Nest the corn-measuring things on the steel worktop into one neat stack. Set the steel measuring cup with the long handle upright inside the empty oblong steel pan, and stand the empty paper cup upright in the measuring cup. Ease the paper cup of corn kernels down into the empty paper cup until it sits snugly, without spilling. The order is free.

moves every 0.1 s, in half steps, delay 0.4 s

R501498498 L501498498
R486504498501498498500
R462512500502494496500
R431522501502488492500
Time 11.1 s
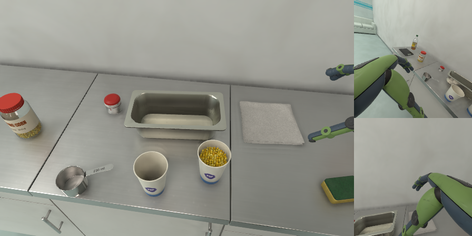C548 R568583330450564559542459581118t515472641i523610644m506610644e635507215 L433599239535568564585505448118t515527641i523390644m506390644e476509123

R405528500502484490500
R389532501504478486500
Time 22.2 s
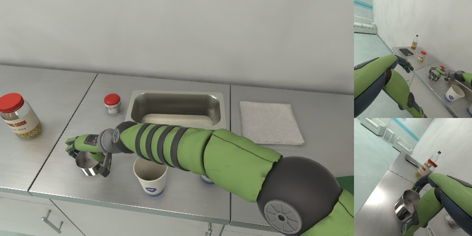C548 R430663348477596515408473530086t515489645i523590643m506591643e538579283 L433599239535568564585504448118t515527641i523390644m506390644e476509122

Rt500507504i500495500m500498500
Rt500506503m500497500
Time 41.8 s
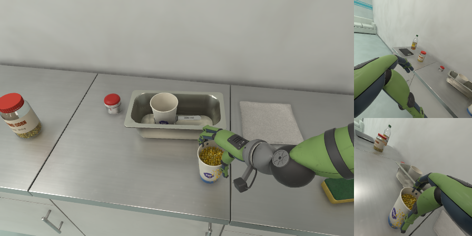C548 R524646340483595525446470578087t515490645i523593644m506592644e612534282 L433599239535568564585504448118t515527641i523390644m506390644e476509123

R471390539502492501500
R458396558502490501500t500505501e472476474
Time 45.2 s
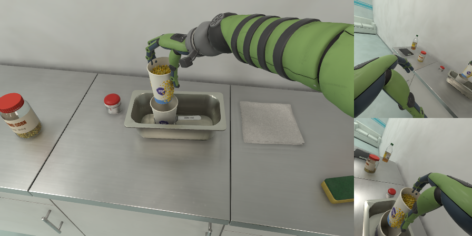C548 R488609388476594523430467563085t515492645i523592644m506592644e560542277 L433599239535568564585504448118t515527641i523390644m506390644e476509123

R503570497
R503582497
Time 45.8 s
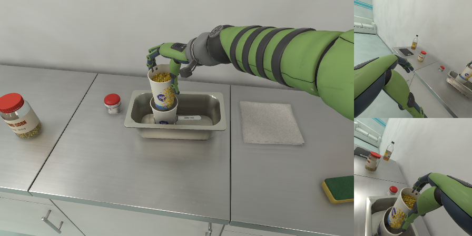C548 R488618388476594523430467563085t515492645i523592644m506591644e562545281 L433599239535568564585504448118t515527641i523390644m506390644e476509123

R503532497
R503520497
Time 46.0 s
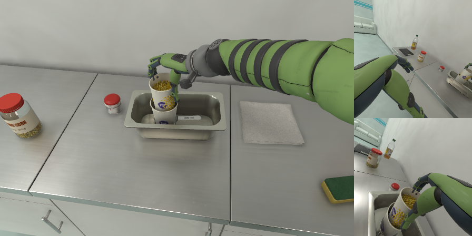C548 R488626388476594523430467563085t515492645i523592644m506592644e562547283 L433599239535568564585504448118t515527641i523390644m506390644e476509123

R502514496
hold
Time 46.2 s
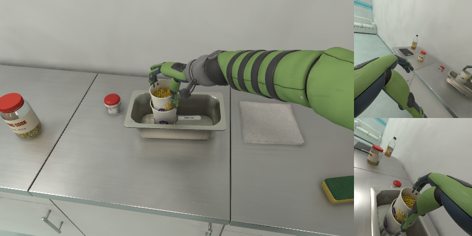C548 R488632388476594523430467563085t515492645i523592644m506591644e563550285 L433599239535568564585504448118t515527641i523390644m506390644e476509122

hold
hold
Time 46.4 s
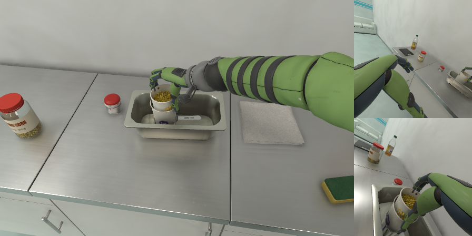C548 R488635388476594523430467563085t515492645i523592644m506591644e564550287 L433599239535568564585504448118t515527641i523390644m506390644e476509122

R501498498
R501500498t500503501i500498500
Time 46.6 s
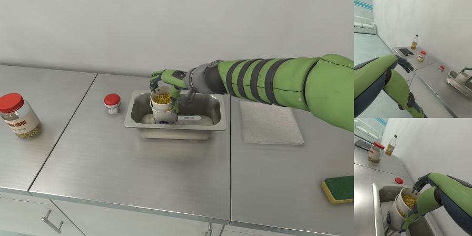C548 R488637388476594523430467563085t515492645i523592644m506592644e565551287 L433599239535568564585504448118t515527641i523390644m506390644e476509122

R501502498t500501500i500499500m500499500
R501502498500502500500t500499502i500501500m500501500
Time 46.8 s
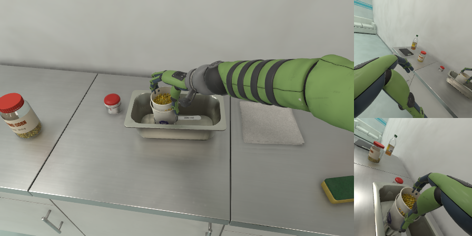C548 R488637388476594523430467563085t515492645i523592644m506592644e565551287 L433599239535568564585504448118t515527641i523390644m506390644e476509123

R501504498500504500500t501505501i500502500m500502500
R501500498t500501500i500502500m500502500
R502484496t500495497i500503500m500503500
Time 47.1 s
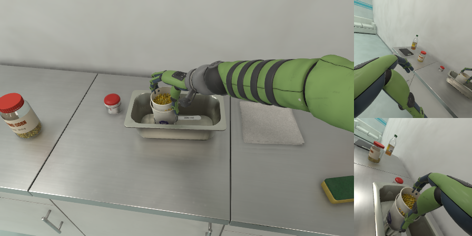C548 R488637388476594523430467563085t515492645i523592644m506592643e565551287 L433599239535568564585504448118t515527641i523390644m506390644e476509123

R501464498t500490497i500506500m500508500
R501432498t500484497i500513500m500514500
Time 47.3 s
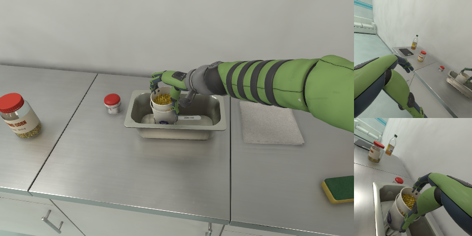C548 R488637388477594523430467563086t515492646i523593644m506592644e565551287 L433599239535568564585504448118t515527641i523390644m506390644e476509123

R504410495t500482495i500517499m500517499
R508390488t500488497i500510500m500509500
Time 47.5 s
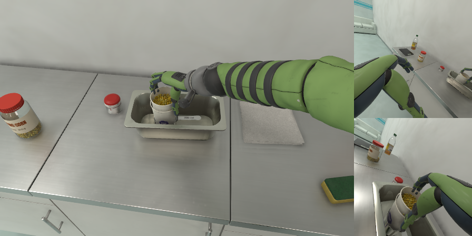C548 R488637388477594523431467564089t515491645i523595644m506595644e564551287 L433599239535568564585504448118t515527641i523390644m506390644e476509123

R515384478t500495498i500502500e489444447
R529388456
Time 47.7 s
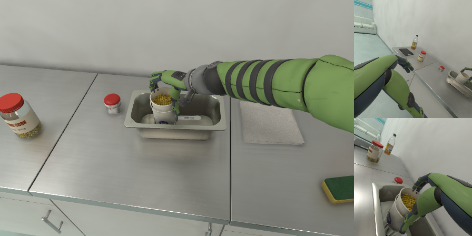C548 R488634388477594523431467564099t515485644i523599644m506599644e563549285 L433599239535568564585504448118t515527641i523390644m506390644e476509123

R543402436m500499500
R555424420
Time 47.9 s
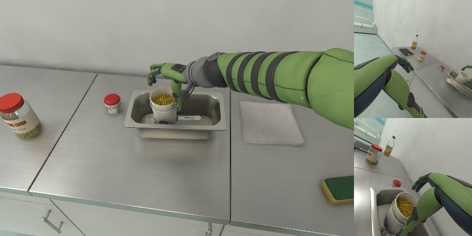C548 R488626387477594523431467564118t515474641i523611644m506610643e562545281 L433599239535568564585504448118t515527641i523390644m506390644e476509123

R557442416
R548460425
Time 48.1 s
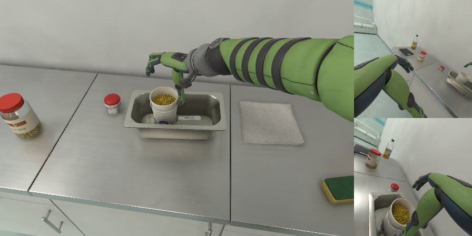C548 R489618386477594523431467564118t515471640i523612644m506611644e562542279 L433599239535568564585504448118t515527641i523390644m506390644e476509123

R536472442
R521486464
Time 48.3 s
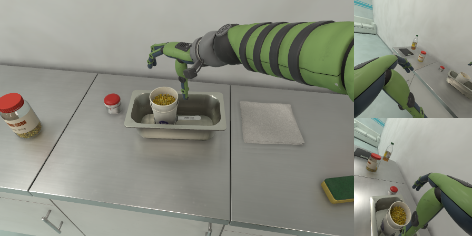C548 R492609381477594524431467564118t515472641i523610644m506611644e565535273 L433599239535568564585504448118t515527641i523390644m506390644e476509123

R512494484
hold
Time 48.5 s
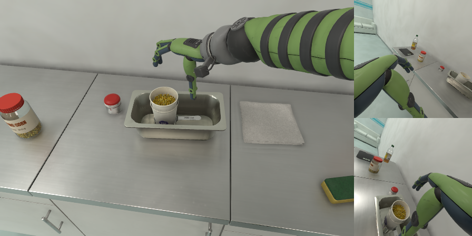C548 R498603372476594524431466564118t515472641i523610644m506610644e575524266 L433599239535568564585504448118t515527641i523390644m506390644e476509123

hold
hold
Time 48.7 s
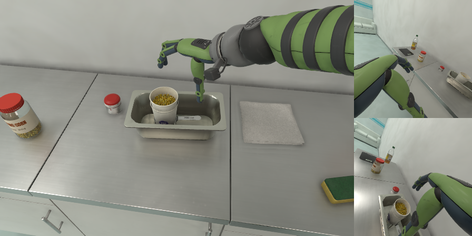C548 R500601369476594524431466564118t515472641i523610644m506610644e577522264 L433599239535568564585504448118t515527641i523390644m506390644e476509123

hold
hold
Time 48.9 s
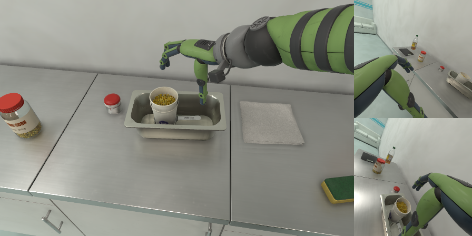C548 R502600367477594524431467564118t515472641i523610644m506610644e578521263 L433599239535568564585504448118t515527641i523390644m506390644e476509123

hold
hold
